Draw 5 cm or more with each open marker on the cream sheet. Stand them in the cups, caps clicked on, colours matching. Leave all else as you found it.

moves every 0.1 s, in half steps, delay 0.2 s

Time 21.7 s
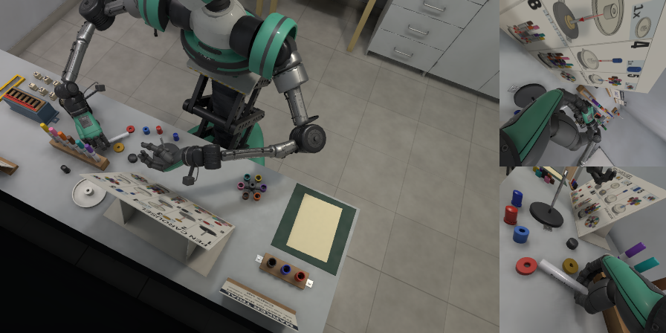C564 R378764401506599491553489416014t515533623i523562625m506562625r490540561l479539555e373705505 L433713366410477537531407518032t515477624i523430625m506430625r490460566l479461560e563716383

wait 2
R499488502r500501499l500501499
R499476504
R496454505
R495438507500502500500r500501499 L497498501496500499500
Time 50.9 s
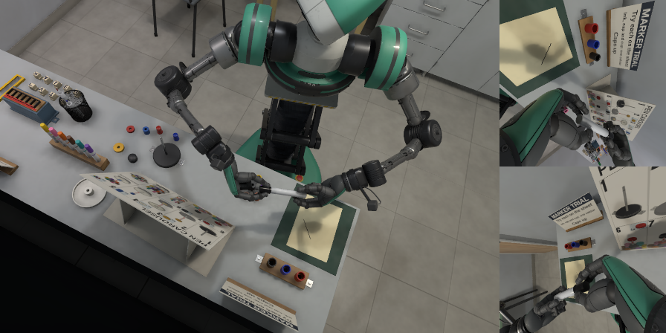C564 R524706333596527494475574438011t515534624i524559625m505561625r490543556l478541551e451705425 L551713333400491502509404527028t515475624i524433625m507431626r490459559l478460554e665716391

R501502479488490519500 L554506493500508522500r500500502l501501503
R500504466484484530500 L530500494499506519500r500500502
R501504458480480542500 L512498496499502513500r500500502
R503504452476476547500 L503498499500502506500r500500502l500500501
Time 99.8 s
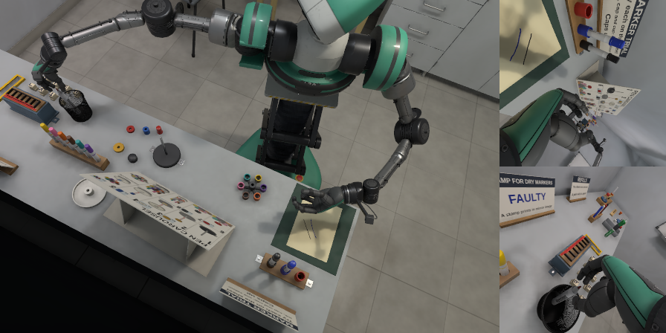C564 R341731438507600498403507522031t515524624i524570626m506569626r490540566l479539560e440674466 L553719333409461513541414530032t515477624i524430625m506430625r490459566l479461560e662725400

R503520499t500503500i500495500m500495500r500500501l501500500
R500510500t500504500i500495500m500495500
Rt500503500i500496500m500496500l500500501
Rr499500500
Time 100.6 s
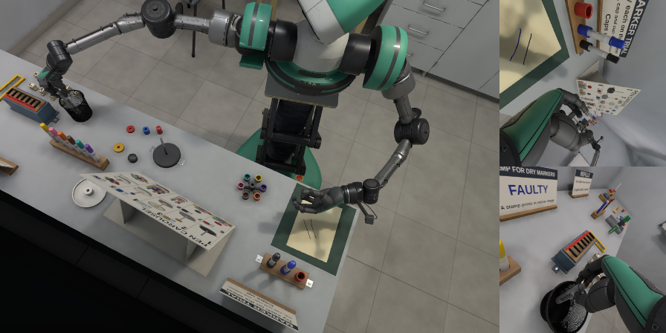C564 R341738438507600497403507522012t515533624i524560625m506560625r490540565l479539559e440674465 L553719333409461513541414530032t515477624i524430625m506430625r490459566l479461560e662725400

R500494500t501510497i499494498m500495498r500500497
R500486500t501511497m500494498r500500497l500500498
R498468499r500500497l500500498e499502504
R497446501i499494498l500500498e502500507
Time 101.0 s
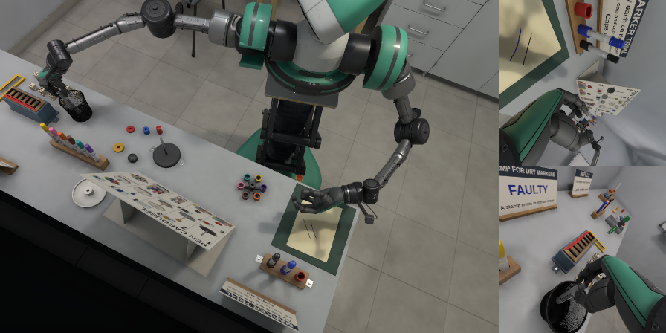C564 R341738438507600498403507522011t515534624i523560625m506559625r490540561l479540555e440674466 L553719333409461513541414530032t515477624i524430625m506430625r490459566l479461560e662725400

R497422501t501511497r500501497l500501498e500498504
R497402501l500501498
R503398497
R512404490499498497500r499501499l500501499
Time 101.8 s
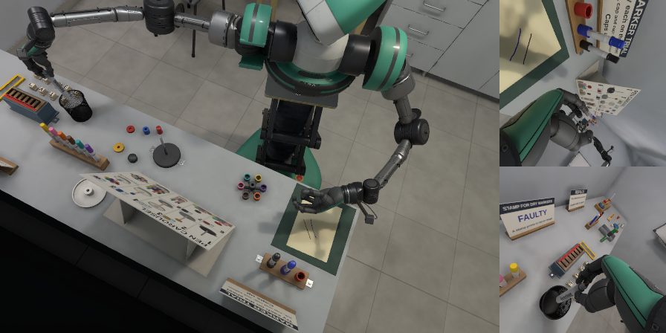C564 R345708435509599496402510520010t515534624i523560625m506559625r490542557l478541551e440672467 L553719333409461513541414530032t515477624i524430625m506430625r490459566l479461560e662726400

R589488435489488483500
R590492431489488483500e509510523
R590492431489488483500
R590492431489488483500
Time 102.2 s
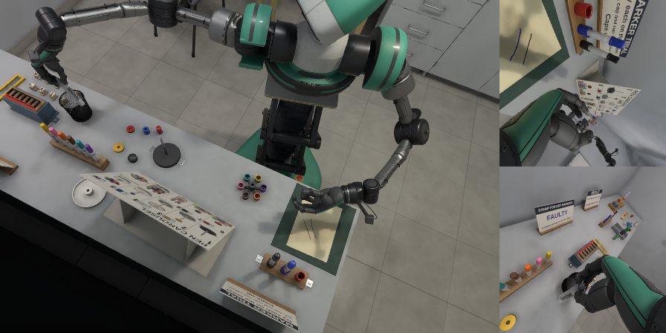C564 R359705424517598491402518513010t515534624i524560625m506559625r490543556l478541551e442672474 L553719333409461513541414530032t515477624i524430625m506430625r490459566l479461560e662726400

R592492432489488483500t502511496m499495498
R592490432489486485500
R590490431489486485500
R590492431489488483500
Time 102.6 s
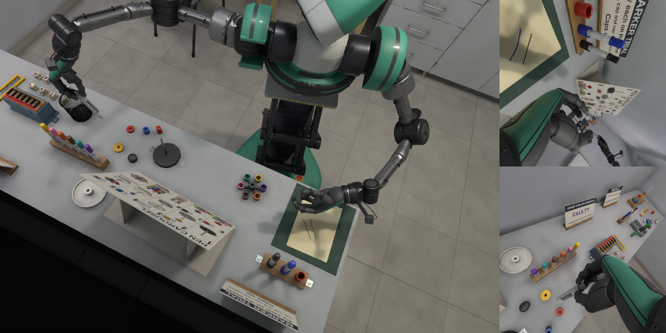C564 R380703409529595485405530502010t515534624i524560625m506559625r490543556l478541551e443673477 L553719333409461513541414530032t515477624i524430625m506430625r490459566l479461560e662726400

R591492430489488483500
R590492431489488483500
R590490431489488485500
R590490431489488485500e493506480
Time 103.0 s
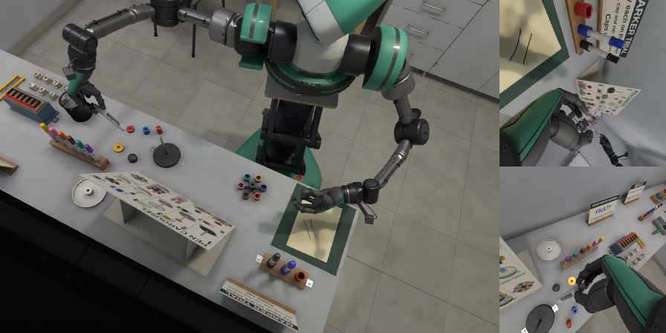C564 R399701395540590482408539491010t515534624i524560625m506559625r490543556l478541551e443673477 L553719333409461513541414530032t515477624i524430625m506430625r490459566l479461560e662726400

R589490433489488485500e491508477
R589492433489488483500
R589492435489488483500
R592496439489488485500
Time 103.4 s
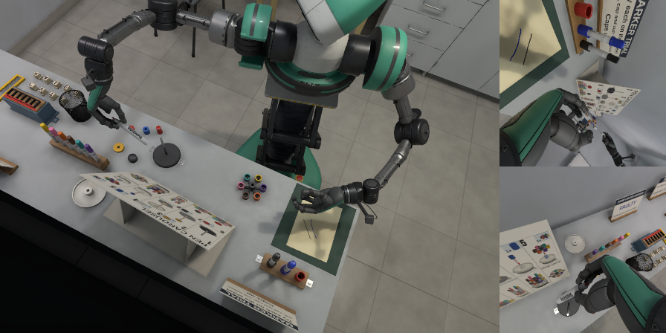C564 R417699381550584479414547480010t515534624i524560625m506559625r490543556l478541551e442674473 L553718333409461513541414530032t515477624i524430625m506430625r490459566l479461560e662726400

R595498442489488485500
R597502447489488485500
R599504452489488485500t500511497 L493498502
R602504455489488485500 L481496504
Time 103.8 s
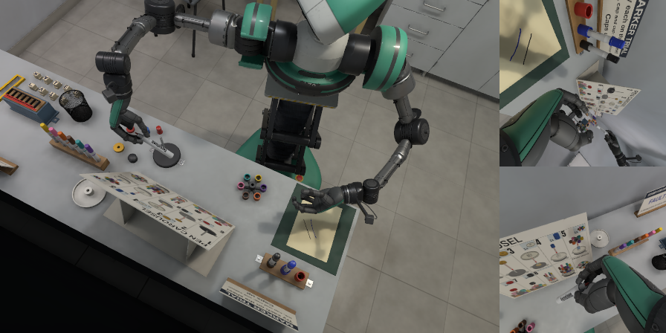C564 R434698370559577477420553471010t515534624i524560625m506559625r490543556l478541551e441673468 L553719333409461513541414530032t515477624i524430625m506430625r490459566l479461560e662726400

R602506457490488486500 L459492506
R602508457489488485500 L434486511e473502470
R600508457489488485500 L422484513
R602508455489488485500 L431486512
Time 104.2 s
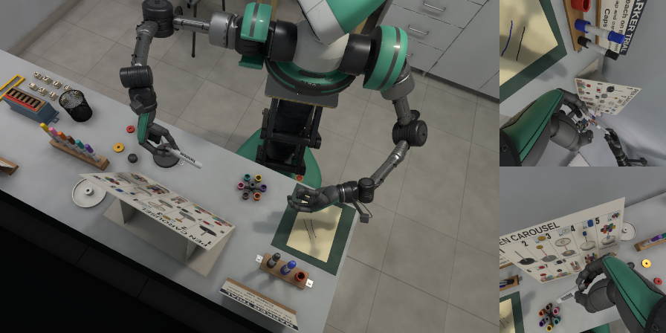C564 R455699360569569478429558460010t515534624i523560625m506559625r490543556l478541551e440673464 L550718333409461513541414530032t515477624i524430625m506430625r490459566l479461560e660726398

R602506455489488485500 L452490508
R602506455489488485500 L477494504
R602506457490488486500 L493498502
R597506460490490488500
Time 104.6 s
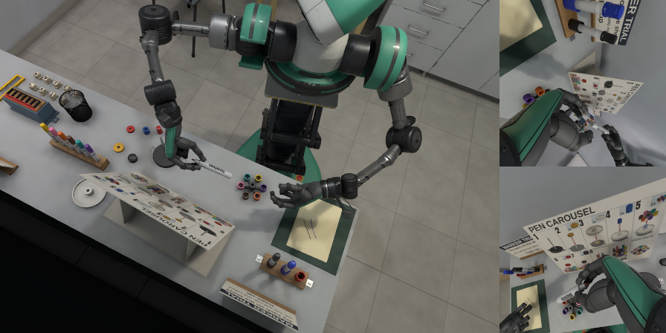C564 R479700350578559479440561449010t515534624i523560625m506559625r490543556l478541551e439673456 L535715336409461513542414530032t515477624i524430625m506430625r490459566l479461560e654727393

R581506467491492490500
R557504474493494491500e500494466
R534502485496496494500e503496480
hold
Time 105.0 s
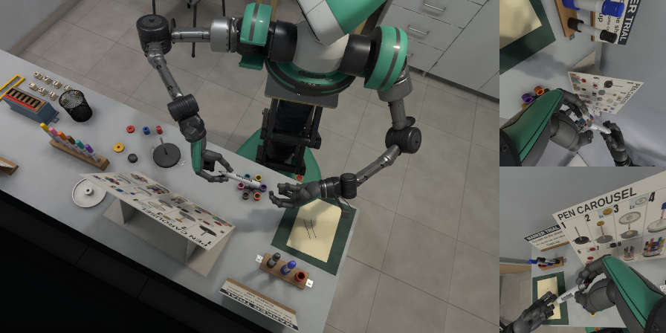C564 R498701342584551482449563441010t515534624i523560625m506559625r490543556l478541551e439674446 L535715336409461513541414530032t515477624i524430625m506430625r490459566l479461560e653727392

hold
hold
hold
L496498500
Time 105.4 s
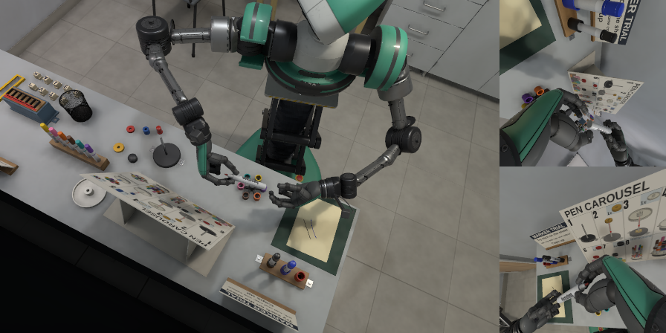C564 R500701341585549482451563439010t515534624i523560625m506559625r490543556l478541551e439673443 L535715336409461513541414530032t515477624i524430625m506430625r490459566l479461560e653726392

Rt501509498i499495499m500497499 L492498503501498503500
R502500501t501508498 L484498509501496503500
R504502500t501507498i500496499 L477498510503494503500
R511504500 L472494511
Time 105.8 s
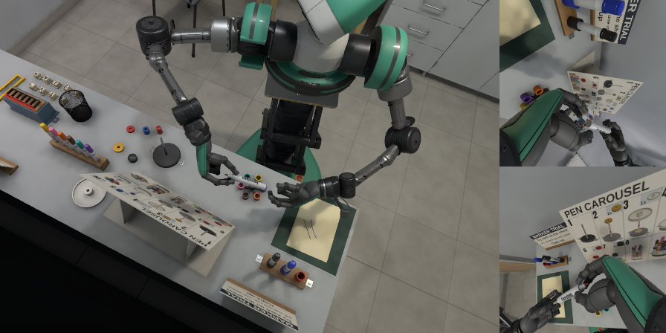C564 R500701341585549482451563439010t515534624i523560625m506559625r490543556l478541551e439673443 L534715336409460512542414530032t515477624i524430625m506430625r490459566l479461560e653727392

R518508498t501506498m500498499 L473492509t500498500i500502500m500502500
R527512497 L472490506502498501500t500492500i500507500m500508500
R531516497r500499501 L473488503t500494500m500505500
R531516497i499497499 L473486503t501495499i499501500m500502499r500500499l500500499
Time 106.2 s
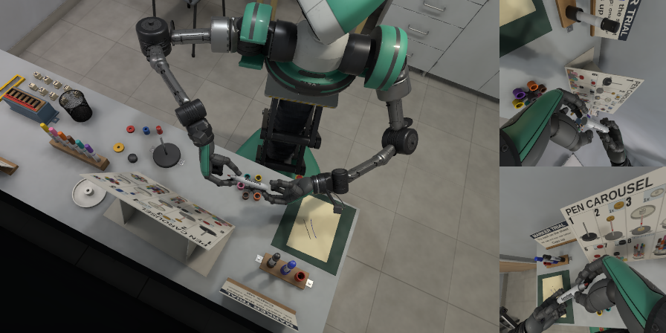C564 R503702340585549482451563439011t515533624i524559625m506559625r490543556l478541551e439673442 L528714338409459510542414530030t515476624i524431625m506431625r490459566l479461560e650728392

R529514498 L476486502t501500500i500501500m500501500r500501500l501500500
R522510498 L482490502t500497500i500504500m500504500r500500501
R515506499l500500501 L489494502t500498501i500504501
L495496502t500497500i500504500m500504500
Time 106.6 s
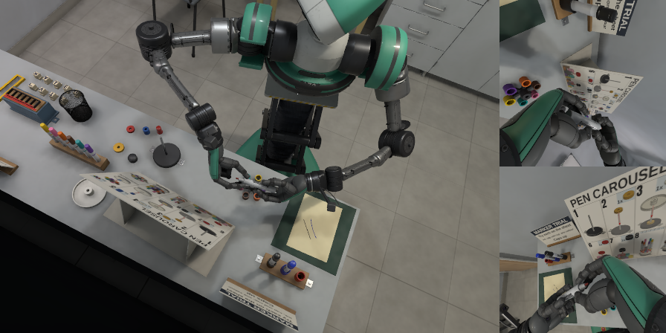C564 R509706340585549482451563439011t515533624i524560625m506559625r490542557l478541551e440674439 L523711338410458509542414529020t515470624i524435625m506436625r490460566l479461559e647728389

R504500501 L497498501t500500499i499500500m501500500
Lt500496499i499502499m500501499r500500498l500500499
Lt500497499r500500497l500500498
Lm500501500l500500497
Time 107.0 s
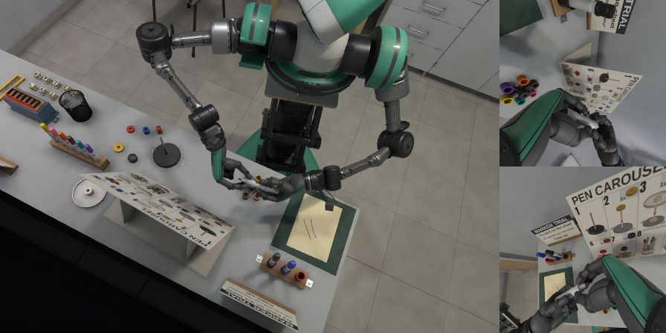C564 R510706340585549482451563439011t515533624i524560625m506559625r490542557l478541552e440674438 L522711339410458509542414529014t515468624i523439625m506439625r490460566l479461560e646727388

Rt500503499i500498499m500499499 Lm500501500r500500497
R502500501t500499500i500499500m500499500 L502500501t500497500m500502500r500500497l500499498
Ri500501500m500501500 Ll500499498
Rt500499500i500502500m500502500 Li500503499r499499498
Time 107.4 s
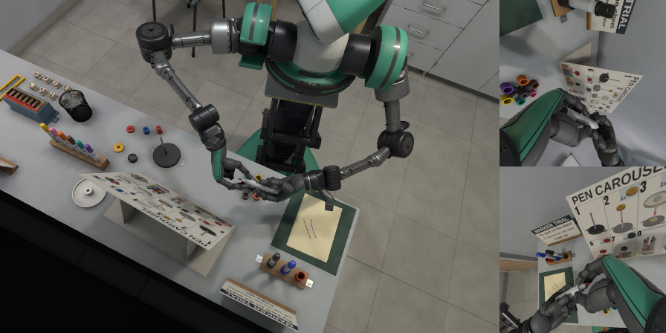C564 R510706340585549482451563439012t515533624i524560625m506559625r490542557l478541552e440674438 L522711339410458509542414529013t515467624i523439625m506439625r491460563l479461557e645727388

R498500499t500498500i500503500m500503500 L503500499t500496499m500503499l500499498
R494496500t500497500i500503500m500503500 L504502500r500499498
R481490504t500492500i500509500m500509500r500500502l500500502 L513506499t500495498
R466482506r500499504l501497503 L527512497498500499500
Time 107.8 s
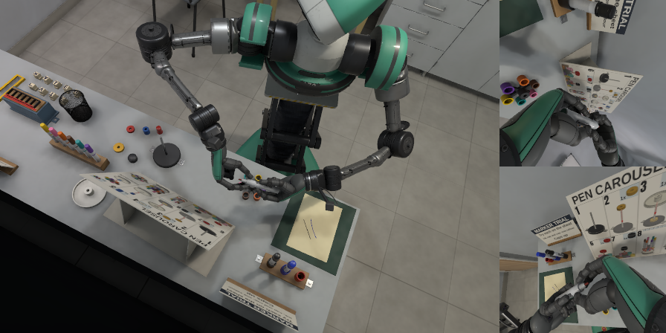C564 R510706340585549482451563439016t515531624i524562625m506562625r490542557l478541552e440674438 L523711338410458509542414529012t515467624i524440625m506440625r490459560l478460554e646728389

R450480513499498504500l501498504 L540518496496502494500
R441482525495492507500m501502500r500497504l500500502 L545520494491506484500i500503499
R438490541493484512500t500498500i500501500m501502500r500498504l500500502 L547520490483510472500t501495499r499499499l500500499
R435502559490476520500 L547518488476514461500
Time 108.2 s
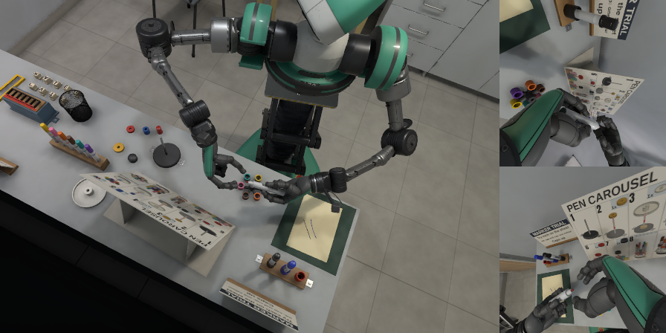C564 R503703342585550482451561439031t515524624i524571625m506570625r490541561l478539556e439674442 L528714338408461510540414530012t515467624i524440625m506440625r490458559l479459554e649727390

R433512569488470525500r500500502l500500502 L547518488473516453500m500503499
R434520573488468527500l501500502 L547516490470516450500t500494499
R434526573487468529500r500501501e509504578 L547514490468516449500r500500499
R434530573487466529500r500501501e515508578 L546512492468518449500e516446468
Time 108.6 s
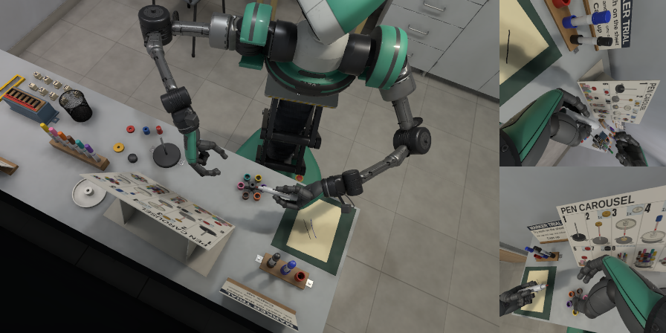C564 R489705354579561492454550426034t514522624i524571625m507572625r490539565l478540558e439673455 L538719336403491523519411542011t515467624i524440625m506440625r490458558l478459553e656720387

R434530571487466529500l500500501e519508574 L548508492470518448500
R434530571487466529500e523504575 L547504494470516450500
R434532573487466529500e527502570 L548508497470516450500
R434530573487468529500e530506567 L546506498470516450500
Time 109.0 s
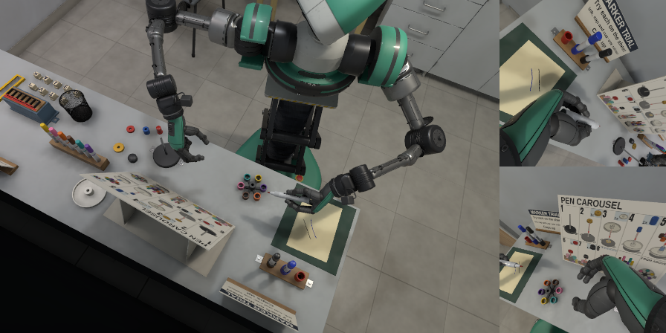C564 R475711369565576502464533413034t514522624i524571625m507572625r490540566l479539559e442674472 L548723335410531532494420560011t515466624i524440625m506440625r490458558l478459552e660709381

R434532573487468529500 L546506498470516448500
R434532571487466529500 L546506498470516448500
R434532573487466529500 L546508498470518448500
R434532573487466529500 L543508499470518450500
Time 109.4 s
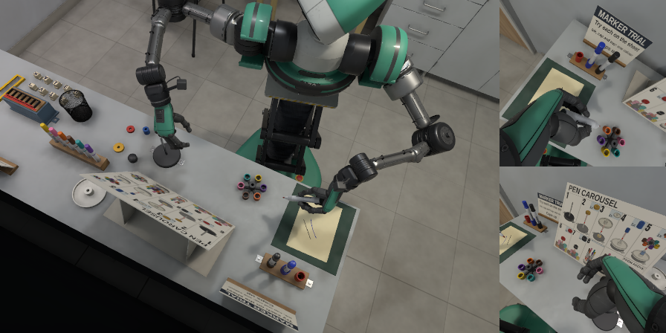C564 R463717382549587507477521405034t514522624i524571625m507572625r490540566l479539560e448675486 L557726334428562531478438575011t515466624i524440625m506440625r490458558l478459552e660701377

R434532573487468529500e541518550 L542508501470518450500
R434532573487468529500e541520545 L542510501468516449500t501494498i499503500
R436532574487466529500e539522538 L542512501470516450500
R436532574487466529500e540520536 L540514500472516451500
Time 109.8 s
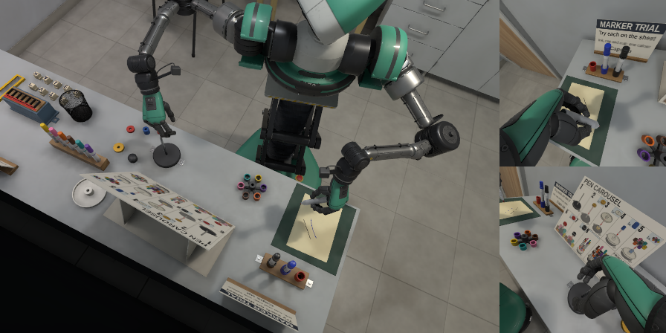C564 R447725399526596507498507400034t514522624i524571625m507572625r490540566l479539560e456677498 L568729333463591519470468590011t515466624i524440625m506440625r490458558l478459552e659696374

R440540569489470528500e537524531 L535524503478514457500
R448548557491474522500 L525528501482510470500
R464558540494482517500 L515530501489506483500
R481568523496490509500 L506526502495502492500
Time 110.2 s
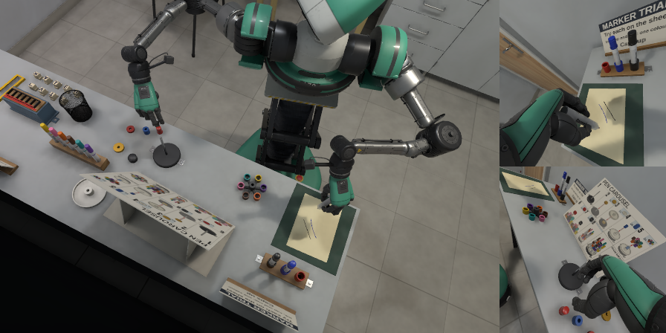C564 R433733413506600502519501402034t514522624i524571625m507572625r490540566l479539560e464682506 L577733333494600504474495596011t516466624i524440626m506440625r490458558l478459552e658693372

R492566510498496506500 L502516501
R497552503499498502500
R498530499
R500512500
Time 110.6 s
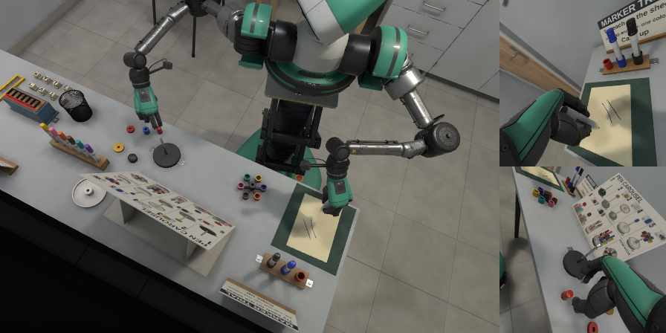C564 R429745417500600500526500403034t514522624i524571625m507572625r490540566l479539560e466685507 L579737333500600500475500597011t516466624i524440626m506440625r490458558l478459552e658694372

hold
hold
hold
R500506500 L500508500
R497516501 L500516500499500502500
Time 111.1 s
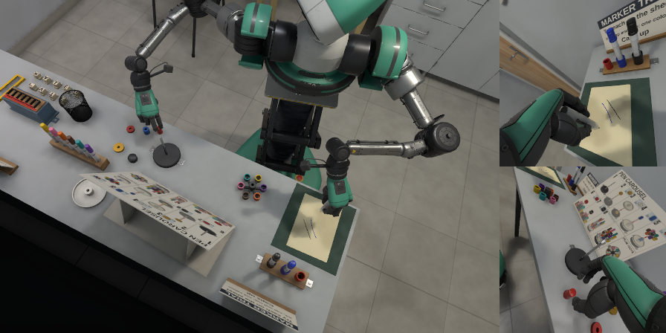C564 R429749417500600500526500403034t514522624i524571625m507572625r490540566l479539560e466686507 L579738333500600500475500597011t516466624i524440626m506440625r490458558l478459552e658694372

R496530500e498516495 L501528498
R496538500 L501536496499500504500
R498544499 L501538496e504508506
R500542500t501502500i500497500m500498500 L502534494
